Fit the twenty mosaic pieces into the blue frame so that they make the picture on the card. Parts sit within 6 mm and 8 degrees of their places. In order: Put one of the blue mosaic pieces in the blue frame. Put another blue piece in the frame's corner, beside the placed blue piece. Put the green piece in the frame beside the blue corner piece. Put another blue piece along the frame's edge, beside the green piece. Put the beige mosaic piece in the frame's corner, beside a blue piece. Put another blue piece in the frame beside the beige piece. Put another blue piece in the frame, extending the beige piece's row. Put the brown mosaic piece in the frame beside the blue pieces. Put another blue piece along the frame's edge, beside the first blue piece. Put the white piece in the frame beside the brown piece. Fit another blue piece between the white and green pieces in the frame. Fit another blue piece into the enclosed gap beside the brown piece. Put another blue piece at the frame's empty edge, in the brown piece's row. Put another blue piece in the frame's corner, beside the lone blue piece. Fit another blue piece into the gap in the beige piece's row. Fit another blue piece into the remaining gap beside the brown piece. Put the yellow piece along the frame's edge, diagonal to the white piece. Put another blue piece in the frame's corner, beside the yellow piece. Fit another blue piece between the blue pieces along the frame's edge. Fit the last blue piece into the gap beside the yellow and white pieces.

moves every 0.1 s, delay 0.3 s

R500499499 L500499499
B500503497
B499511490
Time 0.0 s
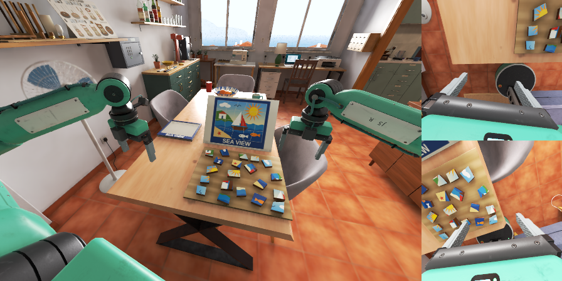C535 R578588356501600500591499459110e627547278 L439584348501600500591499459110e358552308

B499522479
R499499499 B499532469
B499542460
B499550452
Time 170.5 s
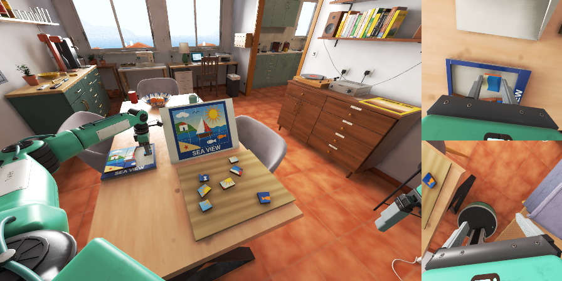C535 R602583283500600500591500459110e657551212 L413634412500600501530501405041e372572327

L500504499
L500504498
L500504498
L500504499
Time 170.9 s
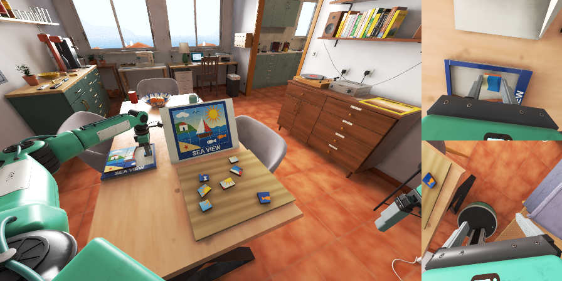C535 R602583283500600500591500459110e657551212 L413635412500600501529501404041e373572327

L501504500
L501504500
L501503499
L501503499
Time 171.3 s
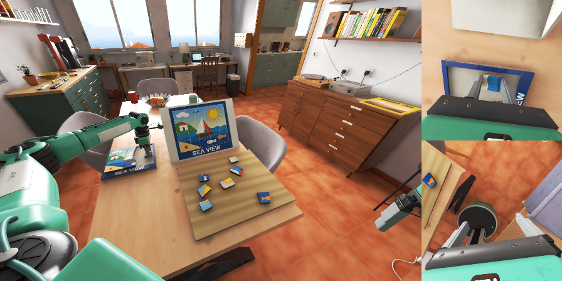C535 R602583283500600500591500459110e657551212 L413638411500600501529500404041e373573327

L500503499
L500499499
hold
hold
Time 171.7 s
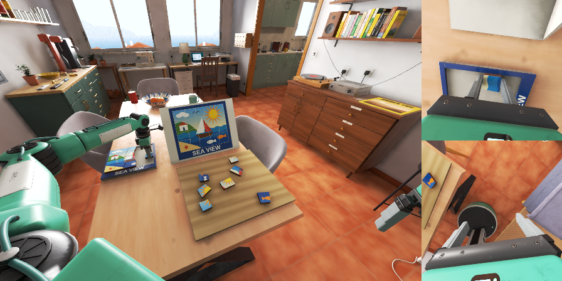C535 R602583283500600500591500459110e657551212 L414640412500600501529500404041e373573328

hold
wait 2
L500499499500500500510
L500499499500500500508
hold
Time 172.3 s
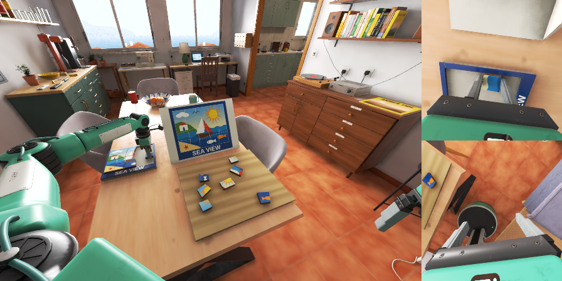C535 R602583283500600500591500459110e657551212 L414640412500600501529500404041e373573328

hold
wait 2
L500494499
L500489498500500500510
L501484497
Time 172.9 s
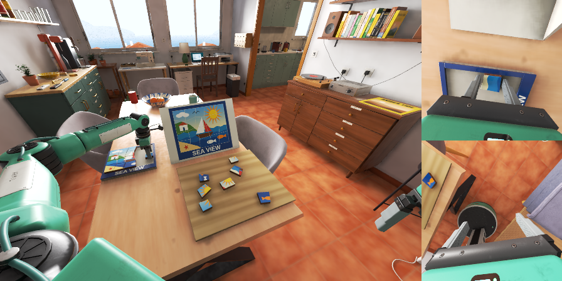C535 R602583283500600500591500459110e657551212 L414640412500600500529500404049e373573328

L503481492
L509483479
L517487464
L526492452500500501500
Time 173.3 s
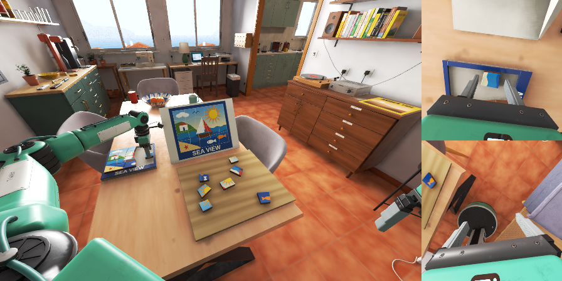C535 R602583283500600500591500459110e657551212 L414635411500600500529500404059e373572327

L535495446
L543498446
L547499449499501500500
L551500454499505500500
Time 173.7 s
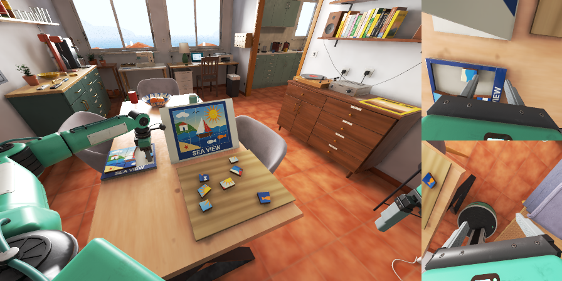C535 R602583283500600500591500459110e657551212 L423630395500600501529501404059e367570321

L555500458500511500500e515507517
L559500462500520499500e521509523
L559499466499527500500e529512529
L562500469499531500500e538515534
